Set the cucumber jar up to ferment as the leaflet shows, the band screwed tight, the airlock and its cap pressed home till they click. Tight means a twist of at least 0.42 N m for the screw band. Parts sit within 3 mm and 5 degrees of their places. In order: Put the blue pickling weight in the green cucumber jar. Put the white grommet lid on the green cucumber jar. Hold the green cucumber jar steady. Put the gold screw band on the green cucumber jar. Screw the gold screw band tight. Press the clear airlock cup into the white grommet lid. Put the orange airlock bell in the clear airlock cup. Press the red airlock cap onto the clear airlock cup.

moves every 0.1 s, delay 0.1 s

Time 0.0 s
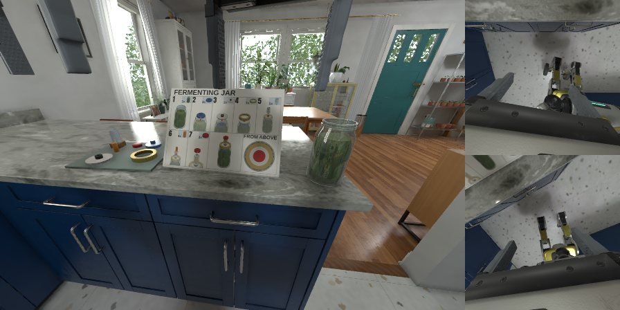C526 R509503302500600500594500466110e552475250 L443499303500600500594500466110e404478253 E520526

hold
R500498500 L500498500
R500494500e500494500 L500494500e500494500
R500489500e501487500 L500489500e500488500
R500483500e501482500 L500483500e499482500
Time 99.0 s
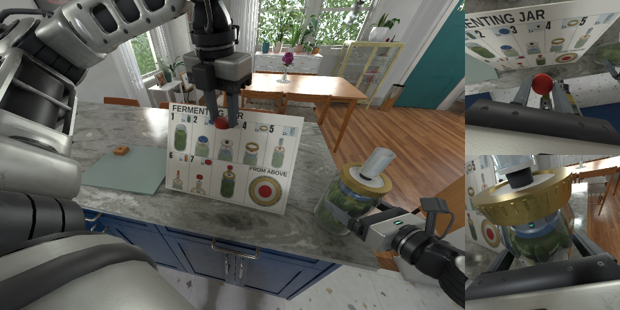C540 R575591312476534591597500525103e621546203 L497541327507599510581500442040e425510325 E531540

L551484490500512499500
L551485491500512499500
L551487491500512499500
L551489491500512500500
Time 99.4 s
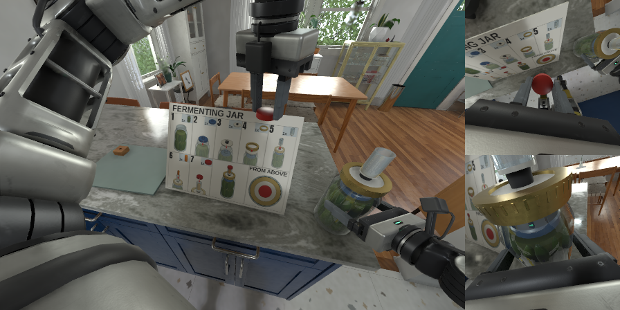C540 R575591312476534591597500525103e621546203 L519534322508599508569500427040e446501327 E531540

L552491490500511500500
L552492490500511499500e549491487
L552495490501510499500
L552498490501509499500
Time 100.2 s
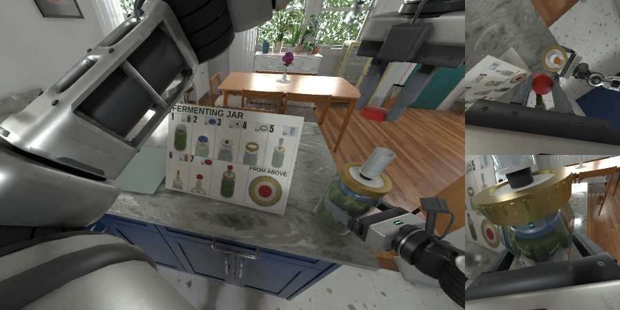C540 R575591312476534591597500525103e621546203 L564531313510599505544500410040e490499314 E531540

L523527495501503499500
L510523498500502500500
L503513500500501500500
hold
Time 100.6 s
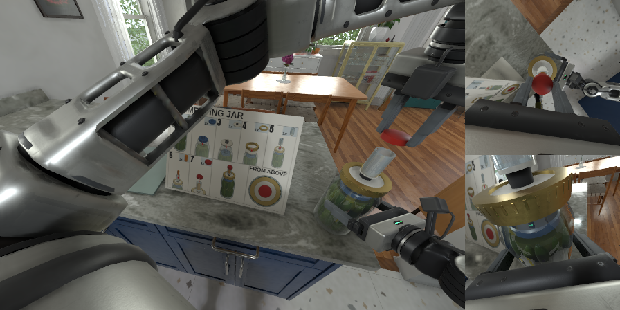C540 R575591312476534591597500525103e621546203 L575541310511599505539500408040e499504310 E531540

hold
hold
hold
L500507500
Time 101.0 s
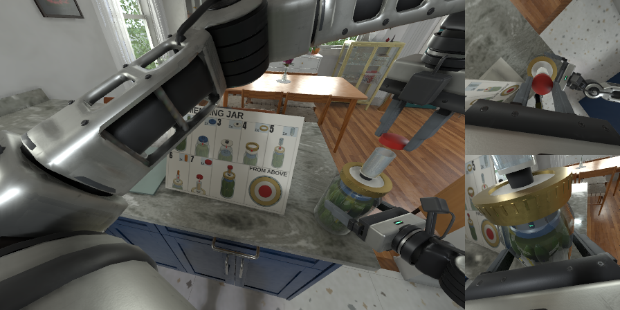C540 R575591312476534591597500525103e621546203 L576542310511599505538500408040e499505310 E531540

L501514500
L501513500
L500508500
L499506500
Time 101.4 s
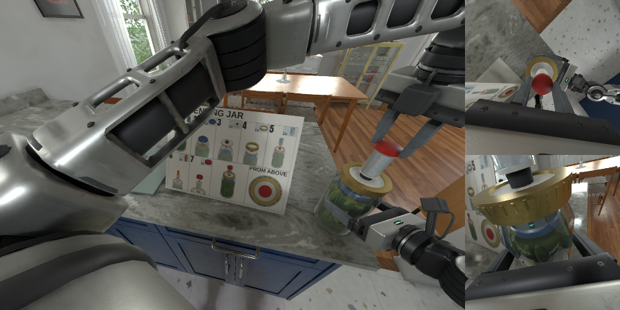C540 R575591312476534591597500525103e621546203 L576547310511599505538500408040e499506311 E531540

L500506501
L500507501
L500508500
L500509500
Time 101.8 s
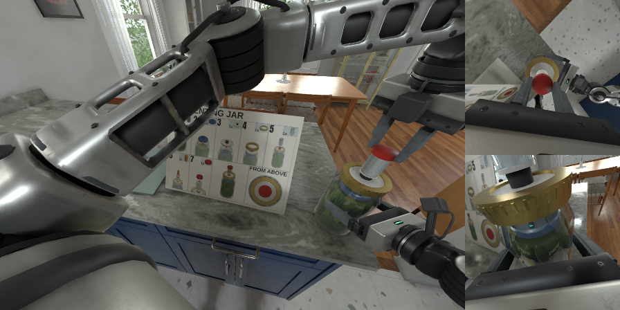C540 R575591312476534591597500525103e621546203 L576550310511599505538500408040e499508312 E531540

L500512500500500500500
hold
hold
L499508501
L499504501
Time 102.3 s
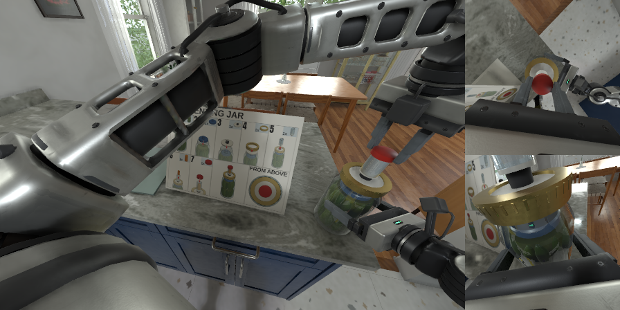C540 R575591312476534591597500525103e621546204 L576550310512599505538500408040e499508313 E531540

L499500501
L499497500
hold
hold
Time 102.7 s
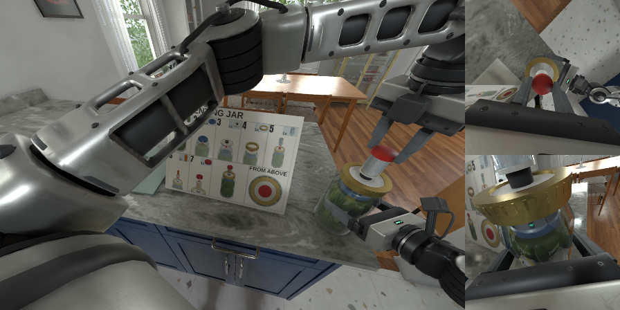C540 R575591312476534591597500525103e621546203 L576550310511599505538500408040e498508313 E531540

hold
hold
hold
L500500500
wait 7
R500500500500500500510 L500500500500500500516
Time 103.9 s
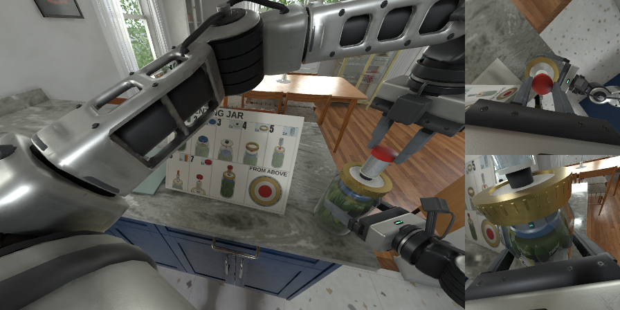C540 R575591312476534591597500525103e621546203 L576550310511599505538500408040e499508313 E531540

L500498500
R500500499 L499496500
L499497500
hold
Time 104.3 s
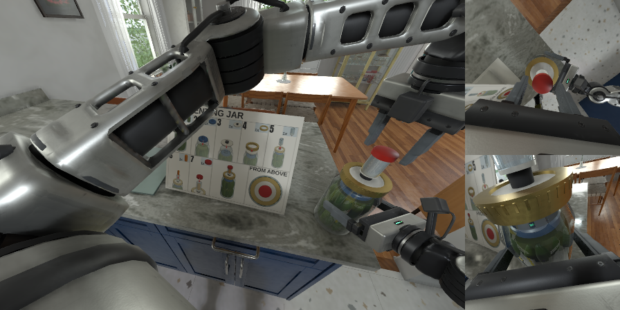C540 R575591312476534591597500526110e621546203 L576549310511599505538500408056e499508312 E531540

hold
R503498492 L499490500
R505496483 L497480499
R507495474 L488472494
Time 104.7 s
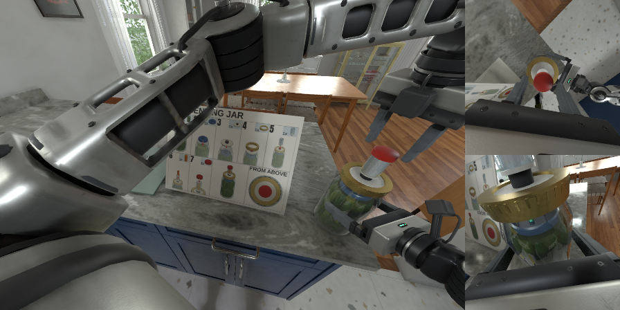C540 R576591309476534591597500525110e621546201 L575546310511599505538500408056e499507312 E531540

R508494469 L478469490
R508493468 L469470488
R507493469 L464474486
R506495476 L463479485
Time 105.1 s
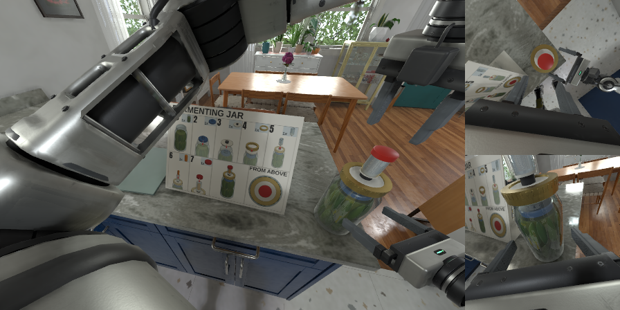C540 R579588296476534591597500525110e620543187 L565533306511599505538500408056e492500314 E531540

R505497484 L466483485
R502499492 L473487489
L481492493
L491496496
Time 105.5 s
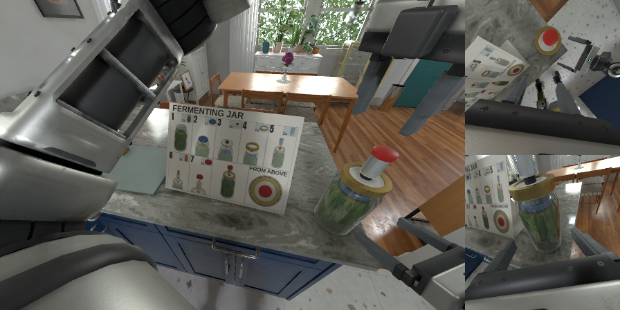C540 R581587290476534591597500526110e618541178 L552526300512599505538500408056e481496318 E531540

hold
hold
hold
hold
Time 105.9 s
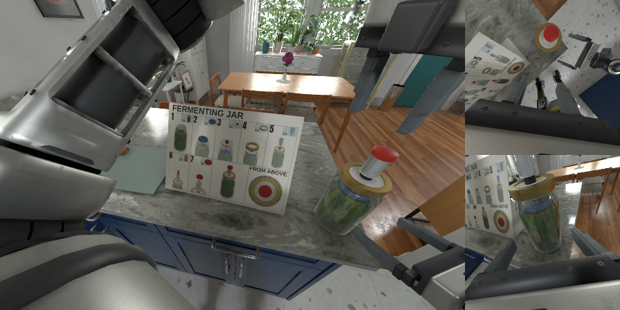C540 R581587290476534591597500526110e618541178 L550526300511599505538500408056e479495318 E531540

hold
hold
hold
hold
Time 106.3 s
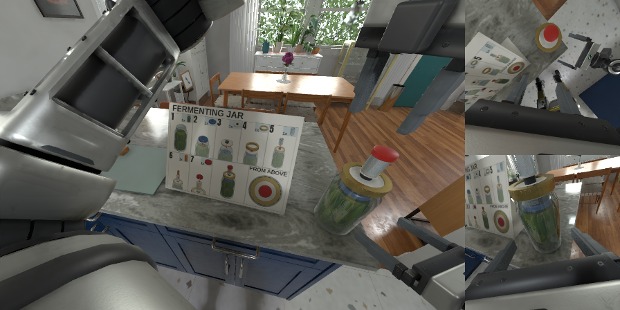C540 R581587290476534591597500525110e618541178 L550526300511599505538500408056e480495318 E531540

hold
hold
hold
hold
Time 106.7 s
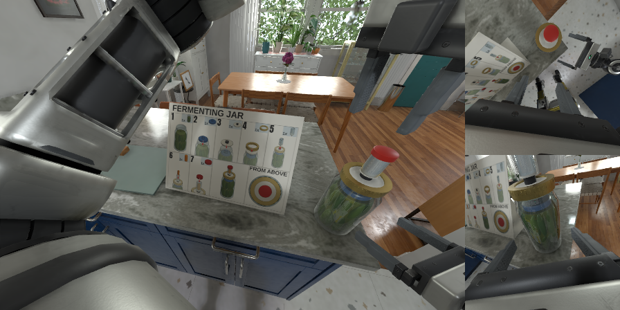C540 R581587290476534591597500525110e618541178 L550526300511599505538500408056e480495318 E531540

done
